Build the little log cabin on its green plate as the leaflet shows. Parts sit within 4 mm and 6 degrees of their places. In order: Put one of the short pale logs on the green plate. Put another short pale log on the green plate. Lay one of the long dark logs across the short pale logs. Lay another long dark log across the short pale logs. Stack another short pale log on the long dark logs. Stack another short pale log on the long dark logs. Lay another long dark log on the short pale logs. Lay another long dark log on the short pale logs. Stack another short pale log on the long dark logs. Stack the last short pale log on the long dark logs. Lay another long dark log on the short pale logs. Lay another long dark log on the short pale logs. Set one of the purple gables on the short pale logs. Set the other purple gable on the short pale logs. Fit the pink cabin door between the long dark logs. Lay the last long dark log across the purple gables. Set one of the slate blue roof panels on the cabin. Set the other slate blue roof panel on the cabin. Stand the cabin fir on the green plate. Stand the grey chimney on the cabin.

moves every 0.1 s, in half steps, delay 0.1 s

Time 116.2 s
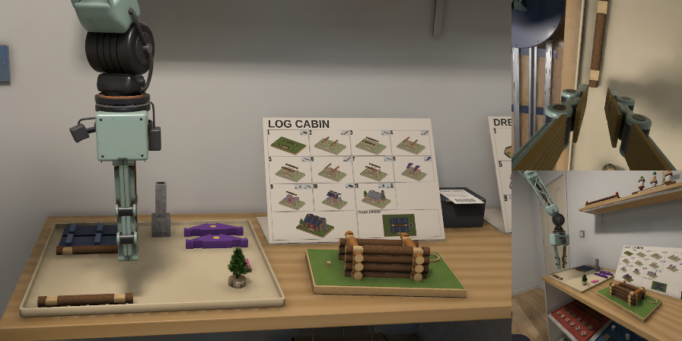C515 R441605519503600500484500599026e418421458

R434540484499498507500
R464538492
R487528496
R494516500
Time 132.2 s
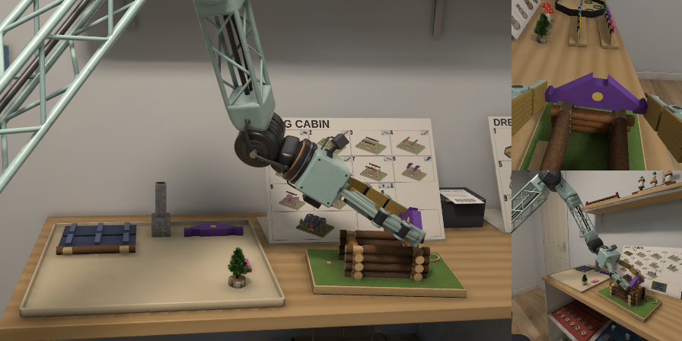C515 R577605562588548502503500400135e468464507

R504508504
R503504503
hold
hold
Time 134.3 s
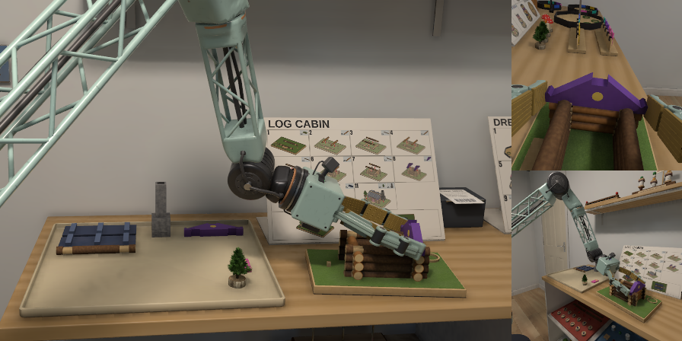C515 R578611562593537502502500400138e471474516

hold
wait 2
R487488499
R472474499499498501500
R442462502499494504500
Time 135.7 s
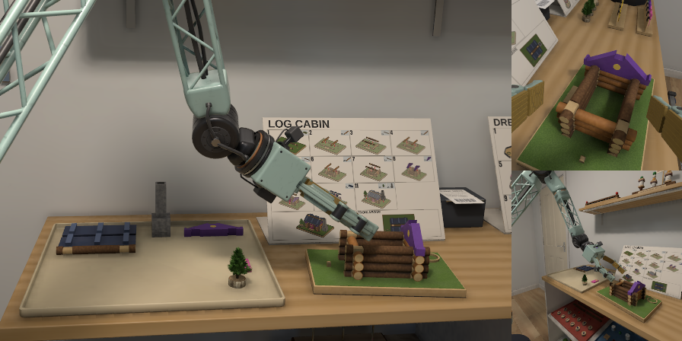C515 R546602562576559527534500406142e454445492

R434502502492470530500
R432504506493468529500
R433504509492466527500
R434506511489466528500
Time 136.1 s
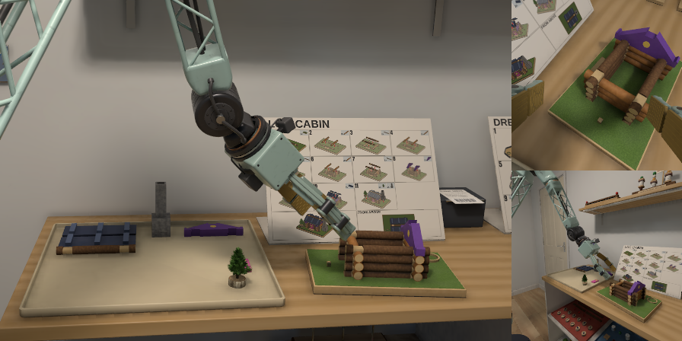C515 R532603563557573538553503415142e451438481

R436506515487466526500
R434506516487468523500
R437506522487466523500
R438506527486466522500
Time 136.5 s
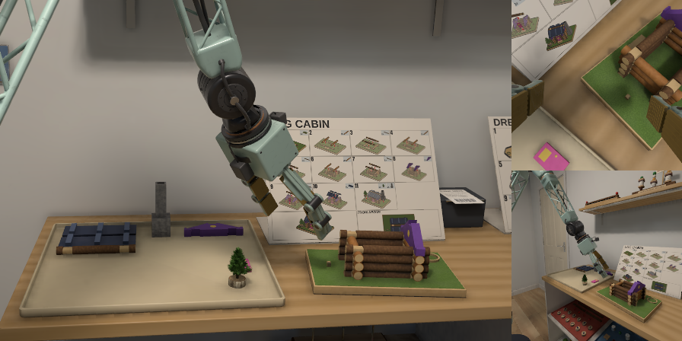C515 R518605566536584541570505429142e450436477

R442506529483466519500
R444504536482466517500
R449506532481466515500
R449508535481466515500
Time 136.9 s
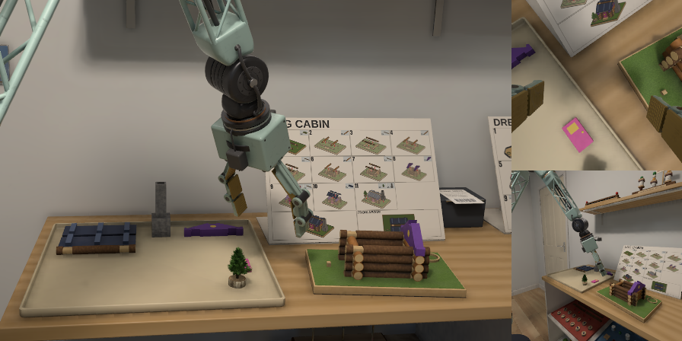C515 R507606571516592536584506447142e451437480

R451510537481466512500
R455512538481466510500
R457512539479466508500
R458514540478468507500
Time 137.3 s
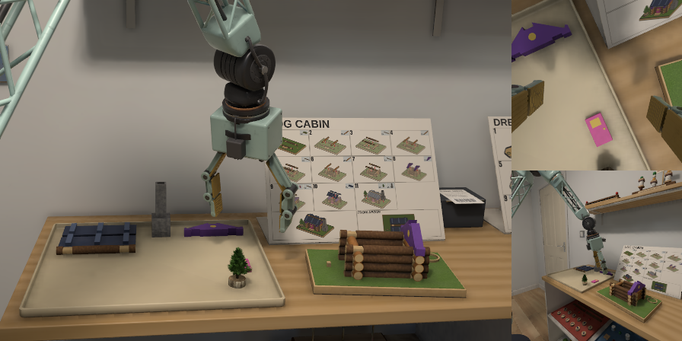C515 R496608579502597524594506468142e451443489

R461514540478468504500
R464514543477470501500
R464514543477470501500
R467516546476470500500
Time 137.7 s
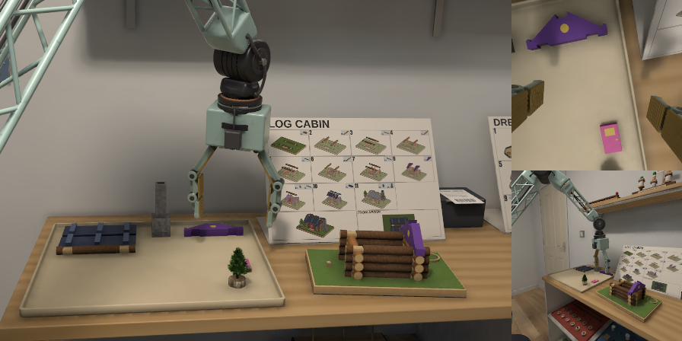C515 R489611587497600507599504489142e450451503

R469518547476470497500
R465524560476472494500
R465528566480474493500
R473532559487482494500
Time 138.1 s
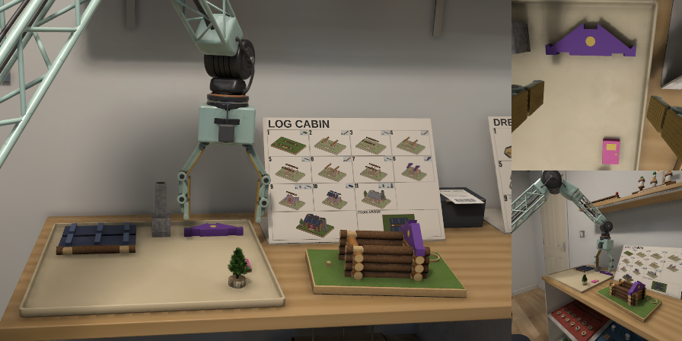C515 R481614598499599489600502510142e445465520

R485528540496490496500
R494518524
R496510513
R497504506
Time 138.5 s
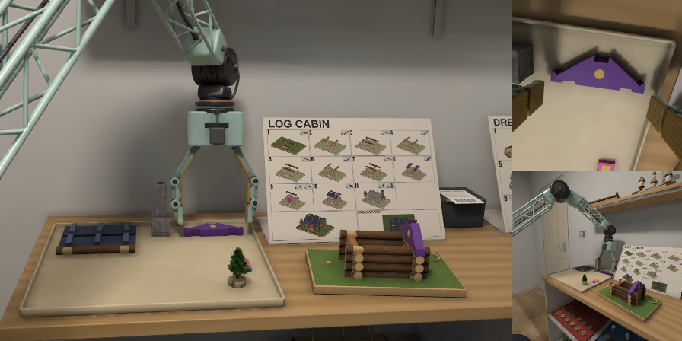C515 R478619606503599484599500517142e443471527

hold
R500500500500500500500
hold
hold
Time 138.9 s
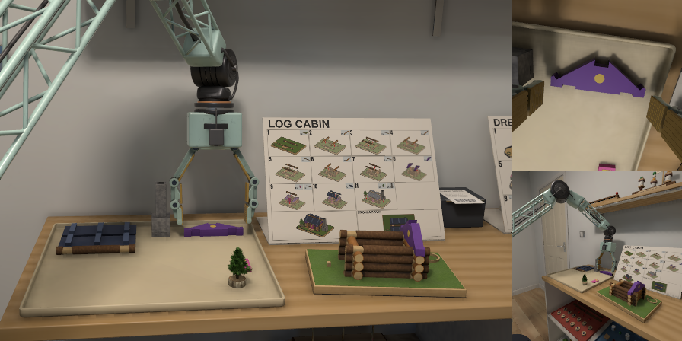C515 R478620607503599484599500517142e443471527

R498514511
R497528524
R496536531
R496528526
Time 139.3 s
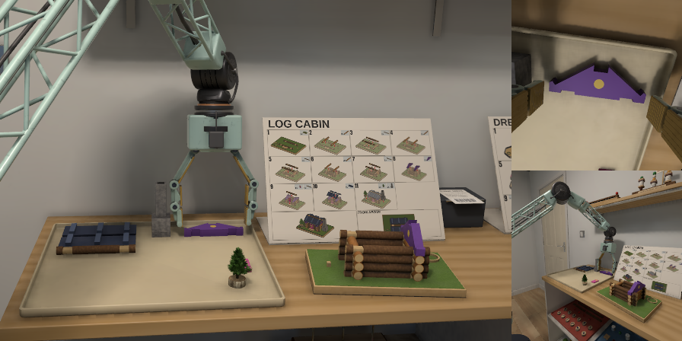C515 R478624610503599484599500517142e444476531

R497518516
hold
hold
R499500501503500500486
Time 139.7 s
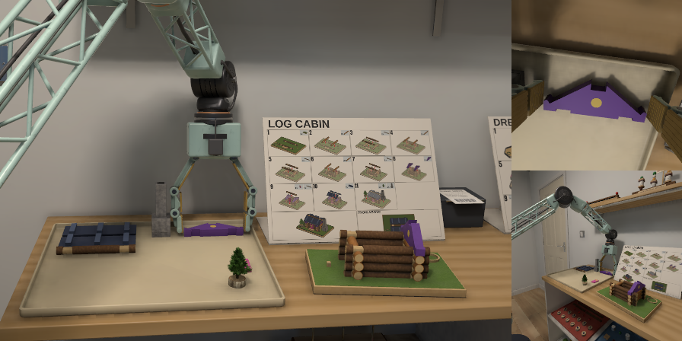C515 R477626612503599484599500517142e444478532

hold
hold
hold
hold
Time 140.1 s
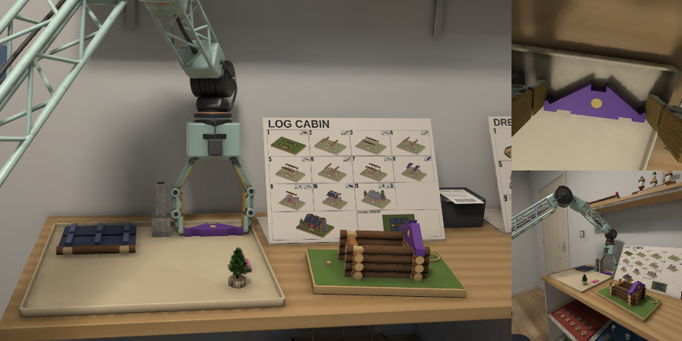C515 R477627613503599485599500516135e444478532

R500500500499500501493
hold
hold
hold
R501484493
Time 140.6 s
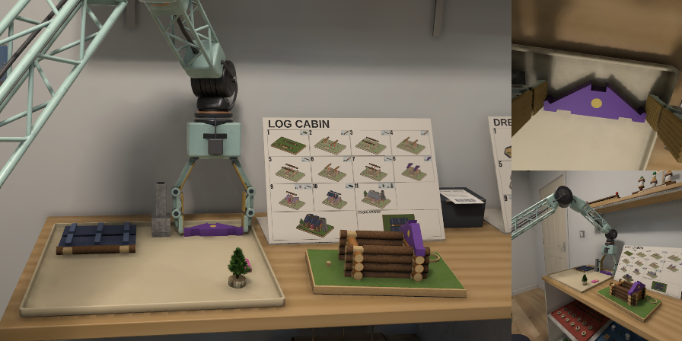C515 R477626613502599484599500516135e444478532

R503466484501496499500
R510450468503486497500
R515450460503474497500
R516460461501464496500
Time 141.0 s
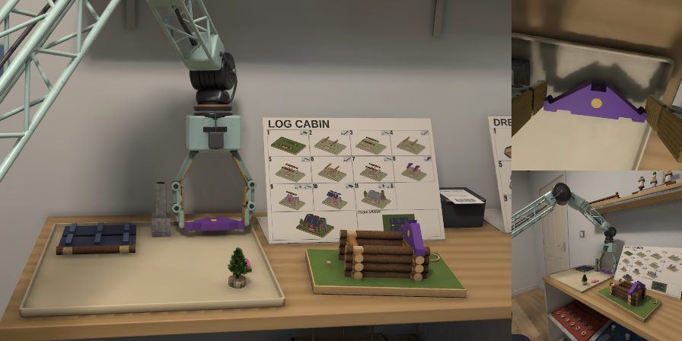C515 R478620608505599486597499523135e442469525

R515472468498462496500
R513482474497462495500
R513486477497460495500
R512486478498460493500
